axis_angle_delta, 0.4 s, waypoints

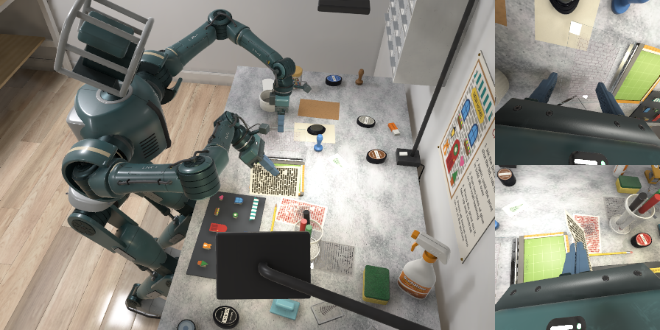R 490 0 123, 72 -14 -68, 8 -96 27, 0. L 472 289 65, 2 -20 -98, 8 -98 20, 74. Base. Camera 590 -864 1086, -14 67 -73, 98 19 -2

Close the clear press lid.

right position: -1.2 -7.9 4.9; rotation: -1.00 -0.04 0.03 5.5; gripper: 0.0
left position: -0.2 2.3 -1.7; rotation: -1.00 -0.09 0.00 14.9; gripper: 4.0
base: 0.0 0.0 0.0
